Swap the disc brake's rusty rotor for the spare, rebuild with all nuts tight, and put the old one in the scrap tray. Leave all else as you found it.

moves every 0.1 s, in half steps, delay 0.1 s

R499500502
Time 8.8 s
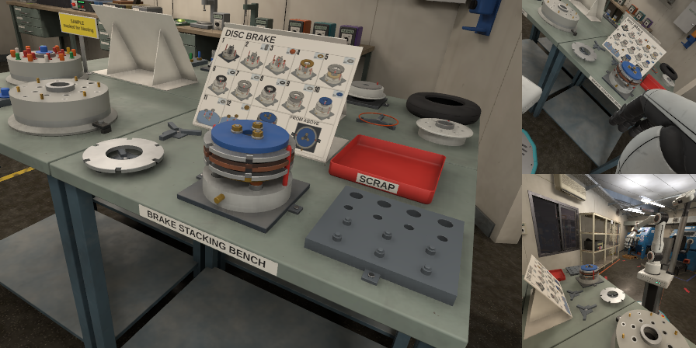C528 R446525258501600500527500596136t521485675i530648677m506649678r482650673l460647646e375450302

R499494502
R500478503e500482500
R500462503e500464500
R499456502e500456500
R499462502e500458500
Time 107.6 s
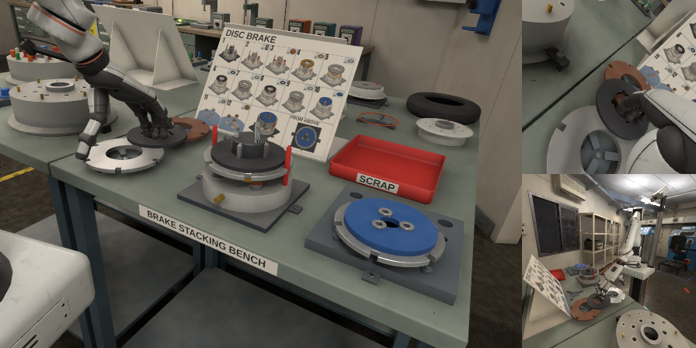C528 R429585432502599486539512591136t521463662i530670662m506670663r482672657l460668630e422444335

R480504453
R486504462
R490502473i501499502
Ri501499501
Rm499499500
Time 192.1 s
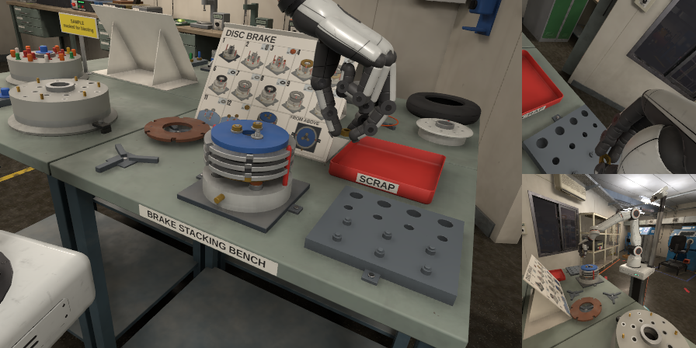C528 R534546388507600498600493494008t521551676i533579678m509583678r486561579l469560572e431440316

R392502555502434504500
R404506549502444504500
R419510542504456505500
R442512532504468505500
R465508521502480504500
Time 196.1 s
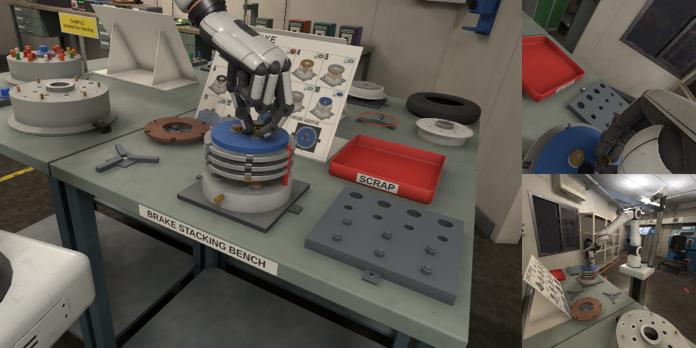C528 R505555404506600498594494467008t520551676i534578677m509583678r485561579l469560572e433443329

R519494491503500512500t500501500i500499500m500499500
R526494502t500500499i500501500m500502500
R530498513503498502500t500502499i500503500m500504500
R534502508500496500500t501505498i500504500m500504500
R536502492500496500500t501505498i500504500m500503500
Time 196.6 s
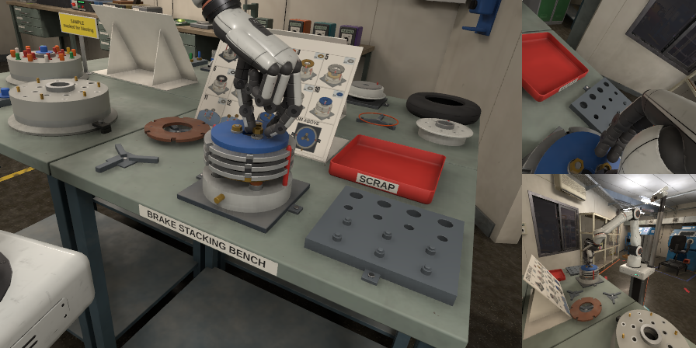C528 R510555406500600500595500468019t520541678i533579677m509584678r485561579l469560572e435443331

R526502475t499506498i500503500m500503500
R512502464501498498500
R491500461501496498500t494502499
R477498468t492499500r501500500l499500500
R466498485498496499500t494495501
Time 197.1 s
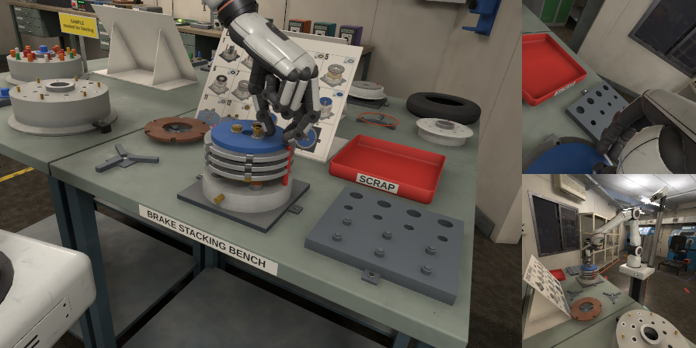C528 R513555400500600501596501471012t522552675i533583677m509587678r485561579l469560572e434442325

R465498504498496499500i500501500r501500501l500500501
R476496519500496500500t500496501r500500501
R489498532t502496501r499500500
R508500533500498500500t504497501
R521502528500496500500t505500500l501500500
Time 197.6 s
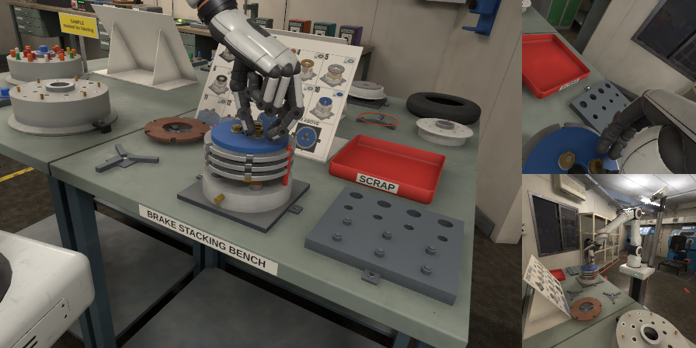C528 R507555403500600500596500474021t515543676i533584677m509587678r486561580l468560573e433442327

R532502514t506504500
R535502496502498501500t505508499
R527502477502498501500t502510498
R515500464500496500500t499510498
R497498460
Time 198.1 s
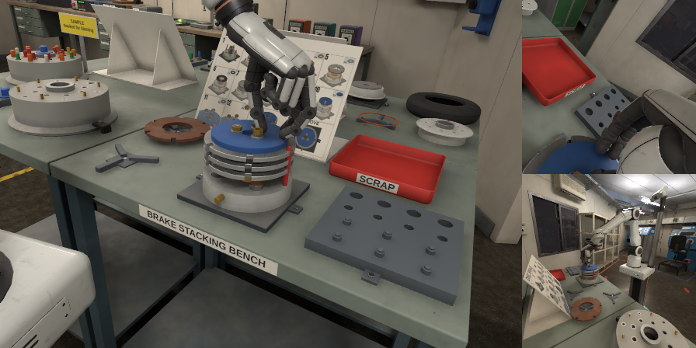C528 R514556404499600500597501476018t527546676i534584677m509587678r486561580l468560573e435443327

R481498466501496498500t492501500
R470498483501496498500t494497501
R466498499498496499500t495494501
R471496519t498493501r500499501l501499501
R485498531499498502500t500494501l500499501
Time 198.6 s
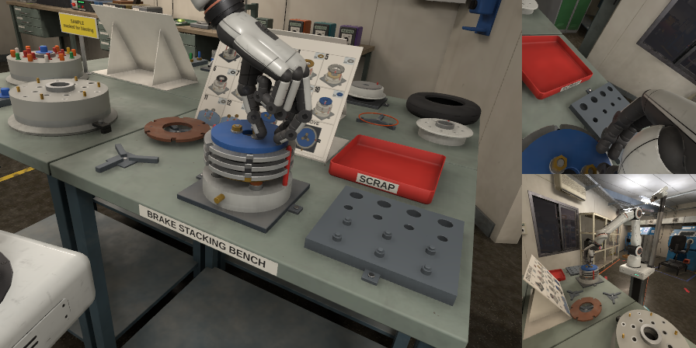C528 R509555400501600500598499480013t517551675i534584677m509587678r486561580l468560573e432441323

R504500535500496503500t503494502
R519502531502496501500t507497501
R530502517t509502500
R536502499501498498500t507506499
R530502480501496498500t503508499
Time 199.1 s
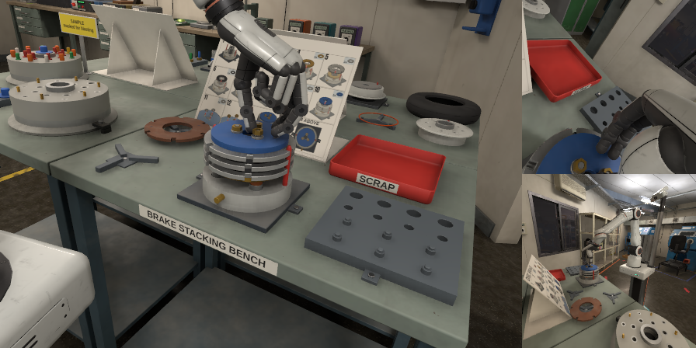C528 R511555407500600500598500482025t522539677i534584677m509587678r486560581l468559574e435443328

R518502466500496500500t500509499
R499500462500496500500t496507499
R482498464t492503499
R471496479501498498500t492497500
R465496497500496500500t494494501
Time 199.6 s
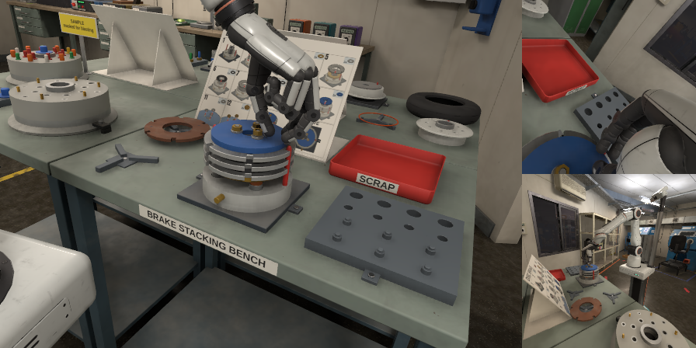C528 R513555400500600501599500485009t523555674i534584677m509587678r486560581l468559574e432441322

R471496516t497492502i500501500l501500500
R482498531500496500500t500491502
R501502536500496500500t503492502
R516504532t507495502
R529506519500498500500t508500501
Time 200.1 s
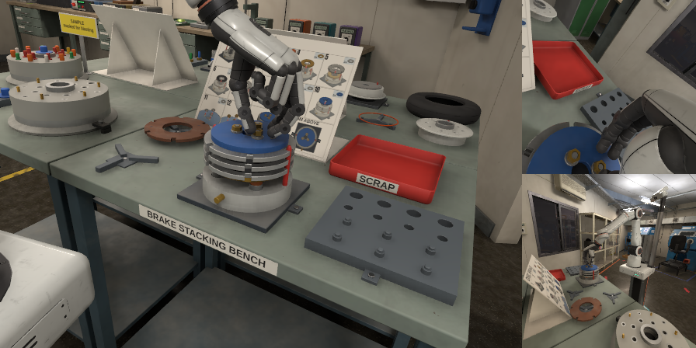C528 R508555405500600500599500489024t514541677i534585677m509587678r486560581l468559574e433442325

R536506502500496500500t507505500
R530502483t503508499
R519500467501496498500t500509498
R501500461t496507498
R486500462500498500500t491503499
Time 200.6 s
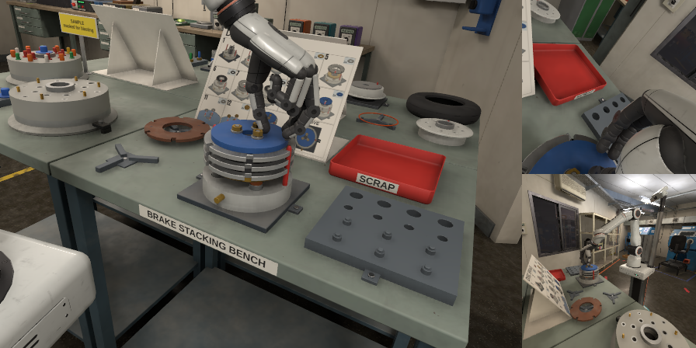C528 R515555404500600500600500492016t529549676i534585677m509587678r486560581l468559574e433442323

R471496479500496500500t492498500
R465496494500496500500t494494501
R469496515500496500500t496493501
R480498527t499491502
R499500534499496502500t502494502
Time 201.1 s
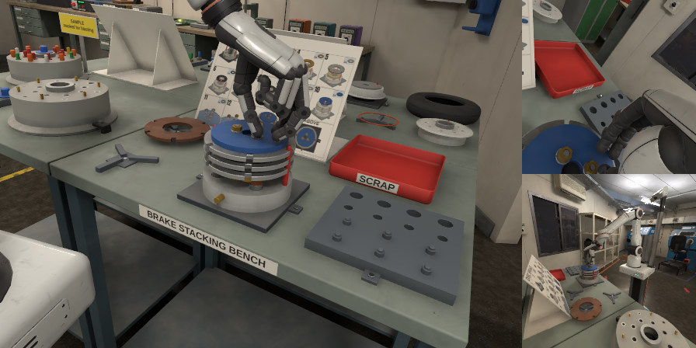C528 R508555402500600501600500495017t515548675i534585677m509587678r486560581l468559574e430441320

R515504531t504496502
R527506520500498500500t506500501
R534508505501496498500t507504500
R532506484t504508499
R521502468503498500500t500510498
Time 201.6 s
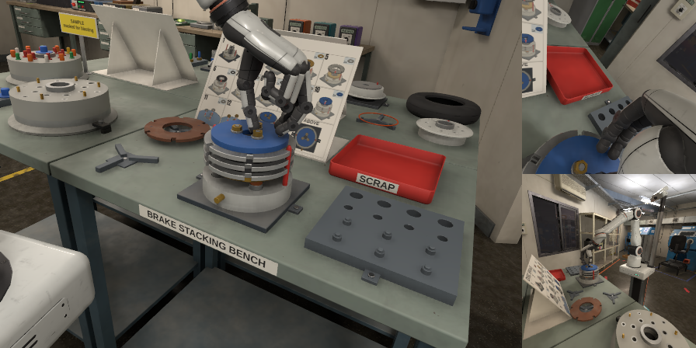C528 R513555407500600500600500498026t524539678i534585677m509587678r486560581l468559574e434442325

R504500461500496500500t496508498
R487498460t492504498
R473496475501496498500t493498500
R466498492t494495501
R470498513500496500500t496494501
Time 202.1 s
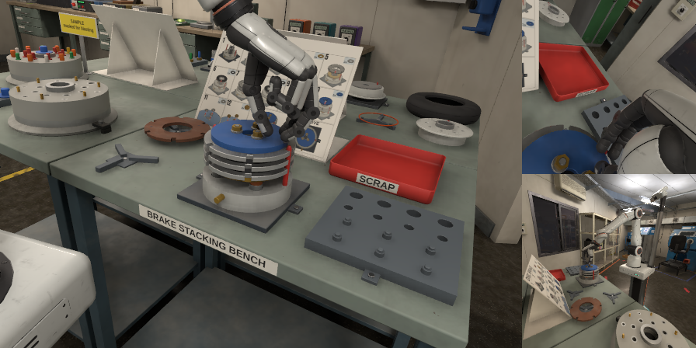C528 R511555400500600501600500501013t519552675i534585677m509587678r486560581l468559574e430441318

R480498527499496502500t499494502
R496500532t502494502
R511502533500498500500
R526506522500496500500t506499501
R532508507t506502500
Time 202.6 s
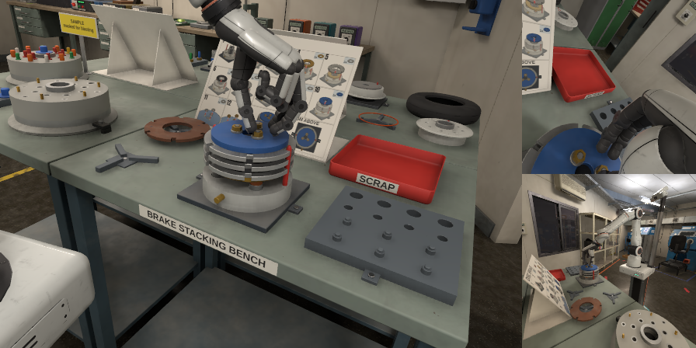C528 R509554407500600500600500504022t517542677i534585677m509587678r486560581l468559574e432441323

R531508485500498500500t503504499
R524506471501496498500t500507498
R507502460t496504499
R493498460500496500500t490506499
R481498466t488505499
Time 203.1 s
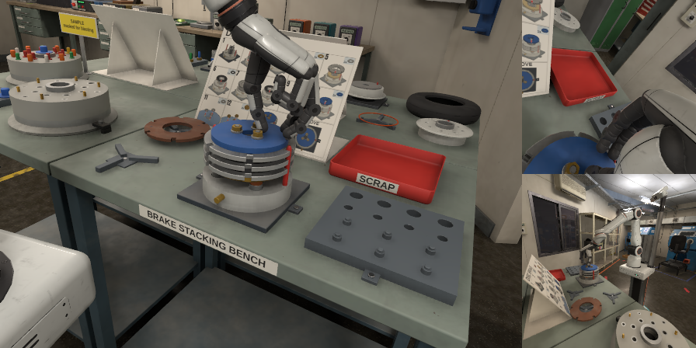C528 R513555404500600501600500506020t537545677i534585677m509587678r486560581l468559574e431441320

R472496477498496499500t481502500
R472496491497494500500t477498500
R475500504t474494501
R478506503496496502500t471496499
R480508500t481497499
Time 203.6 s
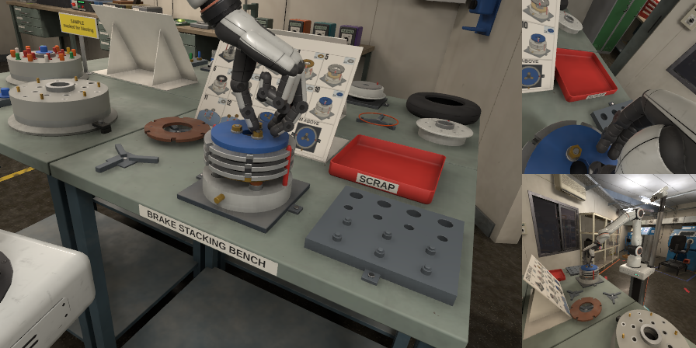C528 R508554404500600501600499508015t523550675i534585677m509587678r486560581l468559574e429440317

R488502499500498500500t495499500r500500501l501500501
Rt509499501i500501500r500500504l501499502
Rt514500502r500499506l502496505
Ri500501501m500499500r500499504l501497505
Rt505502501i500499501m500497500r500498509l501499508
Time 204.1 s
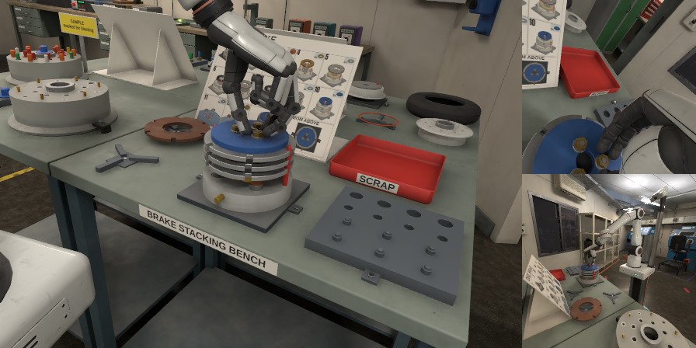C528 R505555404500600500600500510019t518546676i534586677m509587678r486559586l470556578e429440317

R500504500500506500500t502505500i500496500m500495500
R498508499500512500500t501505500i500494500m500495500
R497506500500516500500t500502500i500498500m500499500
R497502500500522500500t501506498i499498499m499497498r500500499l500500499
R497502500500552500500t502516494i498493497m499492496r500500496l500500497
